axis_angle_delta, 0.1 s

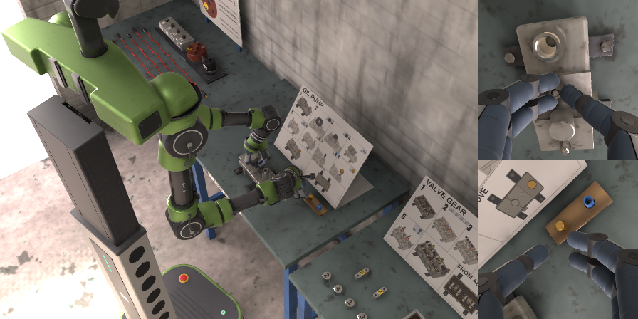R 507 -303 958, 45 -9 -89, -72 -63 -30, 19, tips 0 -19 146, 12 17 147, -12 17 147. L 510 -75 927, 4 -4 -100, -88 46 -6, 1, tips 0 11 144, 12 -8 146, -12 -8 145. Base. Camera -474 -1051 2517, 45 49 -75, 68 -73 -8

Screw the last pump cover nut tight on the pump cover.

right position: 0.0 0.0 0.0; gripper: 1.9; thumb: 0.0 0.0 0.0; index: 0.0 0.1 0.0; middle: 0.0 0.0 0.0
left position: 0.2 0.1 0.0; rotation: 0.07 -0.01 -1.00 37.6; gripper: 0.0; thumb: 0.0 -0.6 -0.2; index: 0.0 0.3 -0.1; middle: 0.0 0.1 0.0
base: 0.0 0.0 0.0
